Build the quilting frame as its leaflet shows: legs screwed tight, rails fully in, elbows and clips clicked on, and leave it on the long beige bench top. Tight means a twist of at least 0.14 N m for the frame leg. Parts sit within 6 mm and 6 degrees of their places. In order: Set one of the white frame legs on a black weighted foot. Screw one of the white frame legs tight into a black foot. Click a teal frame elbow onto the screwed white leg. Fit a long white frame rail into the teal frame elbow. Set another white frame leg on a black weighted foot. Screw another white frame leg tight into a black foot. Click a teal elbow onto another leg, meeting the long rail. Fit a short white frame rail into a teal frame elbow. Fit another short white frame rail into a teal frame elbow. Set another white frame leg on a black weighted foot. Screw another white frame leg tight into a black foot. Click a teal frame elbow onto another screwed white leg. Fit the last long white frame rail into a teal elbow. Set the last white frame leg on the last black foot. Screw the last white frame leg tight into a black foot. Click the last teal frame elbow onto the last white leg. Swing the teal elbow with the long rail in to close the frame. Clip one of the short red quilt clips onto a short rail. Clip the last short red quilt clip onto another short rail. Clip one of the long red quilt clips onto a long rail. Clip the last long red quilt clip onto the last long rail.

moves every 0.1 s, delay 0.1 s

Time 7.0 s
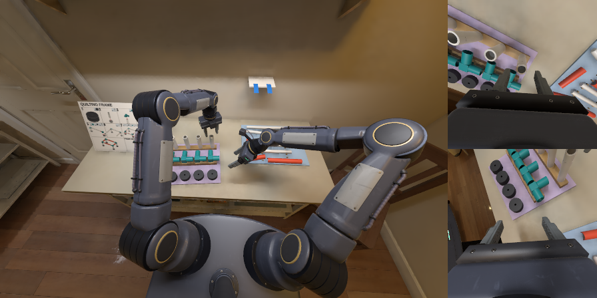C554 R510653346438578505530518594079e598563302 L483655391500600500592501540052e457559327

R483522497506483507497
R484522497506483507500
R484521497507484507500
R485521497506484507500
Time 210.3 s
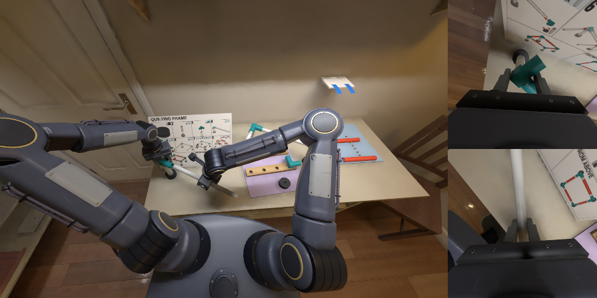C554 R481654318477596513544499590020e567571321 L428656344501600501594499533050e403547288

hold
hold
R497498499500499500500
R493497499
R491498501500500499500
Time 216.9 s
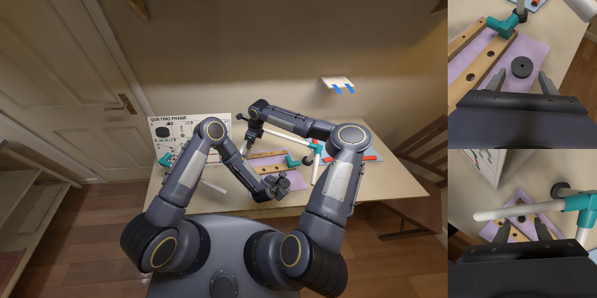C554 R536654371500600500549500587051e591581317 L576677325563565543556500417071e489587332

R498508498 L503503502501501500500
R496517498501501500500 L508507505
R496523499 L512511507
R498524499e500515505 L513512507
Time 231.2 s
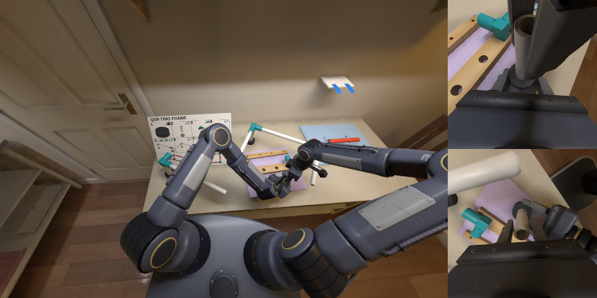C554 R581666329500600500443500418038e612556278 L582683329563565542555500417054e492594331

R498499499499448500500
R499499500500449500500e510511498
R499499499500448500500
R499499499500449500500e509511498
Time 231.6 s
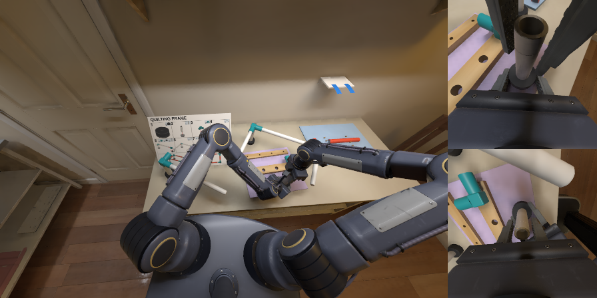C554 R581666329501600500509500400038e616560277 L582683329563565542555500417054e493594331

R498499499500449500500
R499500499500449500500e508512498
R499499499500448500500
R499499499499448500500e508513499
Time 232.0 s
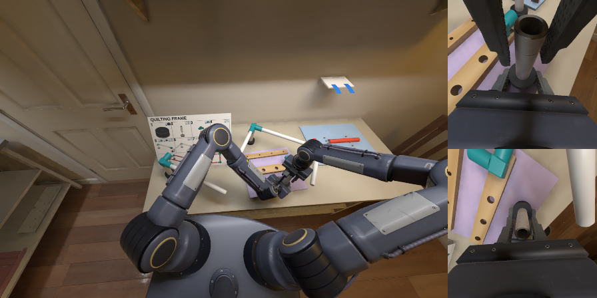C554 R581666329501600500575500434038e619564276 L582683329563565542555500417054e493594331

R499499500499448500500
R499500500500448500500e508512499
R499499499500448500500
R499499498500448500500e507511498
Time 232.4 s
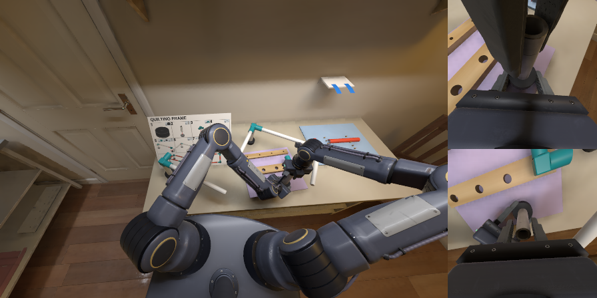C554 R581666329500600500600500505038e622569275 L582683329563565542555500417054e492594331

R499499499500449500500
R500500499500449500500e505511499
R499500500500450500500
R499499499500449500500e504511500
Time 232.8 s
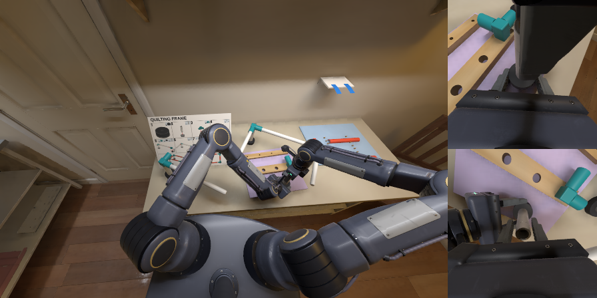C554 R581666329500600500568500573038e625573274 L582684329563565543555500417054e492594331

R499499499500448499500e505512500
R499499499500447500500
R499499499500448500500e504510499
R499499499500448500480
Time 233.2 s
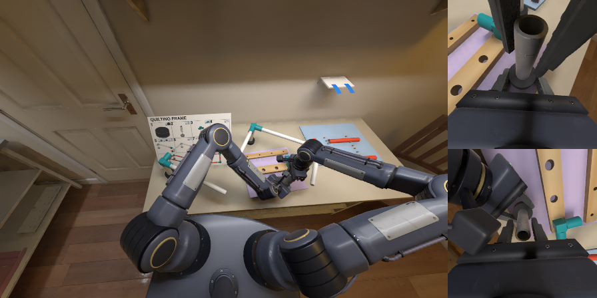C554 R581666329501600500498500600038e627577273 L582683329563565543555500417054e492594331

R499499499499449500500e504510500
R499499500500452500500
R499500500500469500500
R499499499500492500500
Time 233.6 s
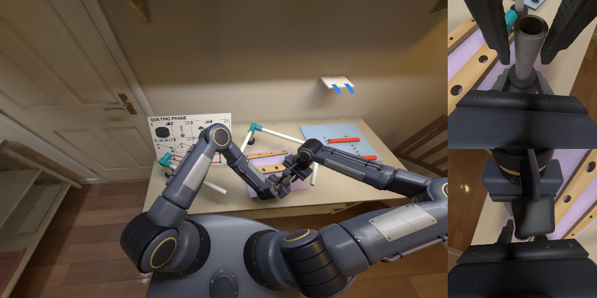C554 R581666329500600500431501572035e628581273 L582683329563565543555500417054e492594331

R498499499500520500500e499499501
R498499499501541500500
R499499499501550500500e497494501
R499499499500552500500
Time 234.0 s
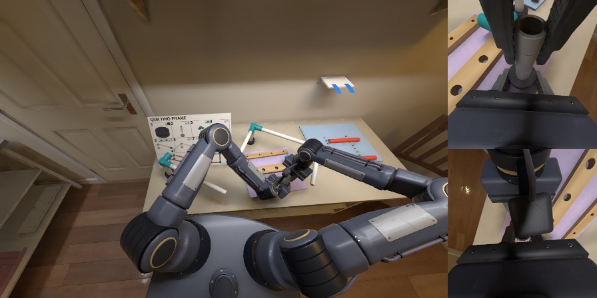C554 R581666329501600500447500585026e628580273 L582683329563564543555500417054e492594331

R499499499500552500500e496493503
R499499499500552499500
R499499499500552499500e495492503
R499499499500552499500
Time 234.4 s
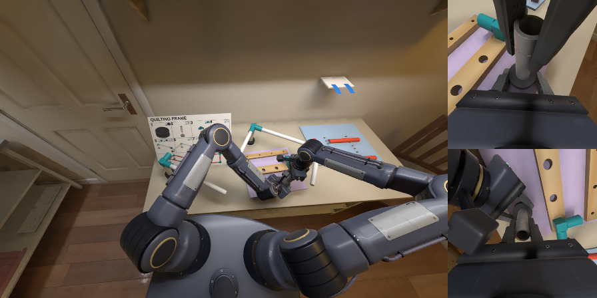C554 R581666329500600500520500598026e626576273 L582684329564564542555500417054e492594331

R499499498500551500500e496492501
R499499498500551500500
R499500498500552499500e495492503
R499500498500552499500
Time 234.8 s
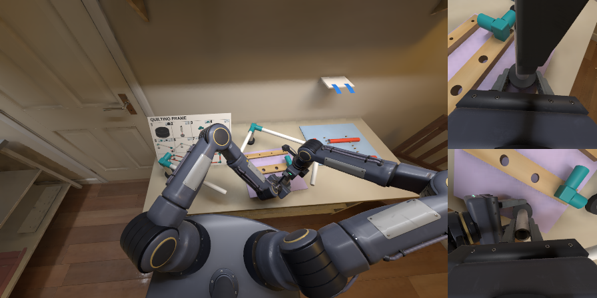C554 R581666329500600500583500556026e624572274 L582683329564564542555500417054e492594331

R499500498500552500500
R499500498500552500500e494492504
R499500498499552500500
R498500498499551500500e494493504
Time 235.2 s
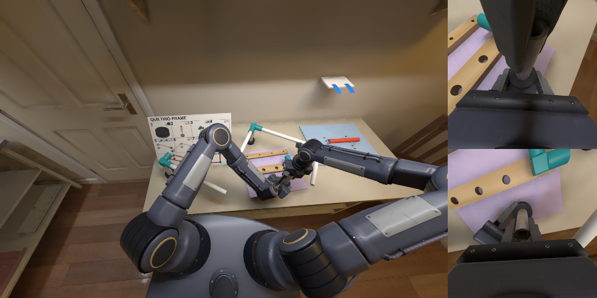C554 R581666329501600501598500482026e621568275 L582683329564564542555500417054e492594331

R498500498500551500500
R498500498500552500500e493492504
R498500498499552500500
R498500499499551500500e493493505
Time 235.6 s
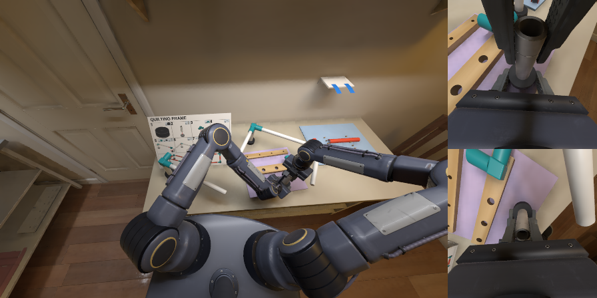C554 R581666329501600501558500419026e618563276 L582683329564564542555500417054e492594331

R498500498500551500500
R498500498500552500515e492492504
R498500499500551500512
R498500499500548500500e493494505
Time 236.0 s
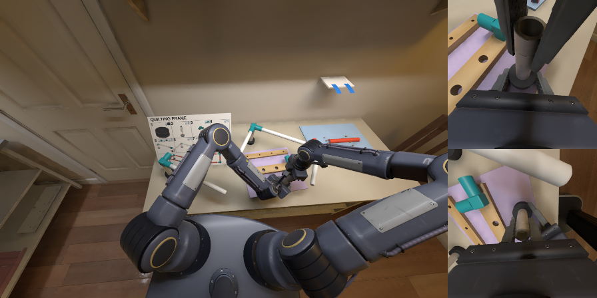C554 R581666329501600500486501401026e615559277 L582683329564564542555500417054e492594331

R498500499500531500500
hold
hold
hold
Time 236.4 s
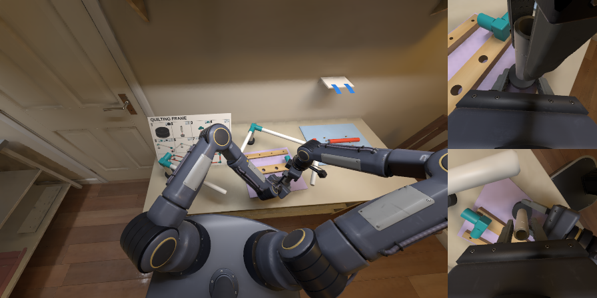C554 R581667329500600500443500418038e613557278 L582684329563565542555500417054e493594331

hold
hold
R499499499500479500500
R499499499499457500500e507509498
R499499499499449500500
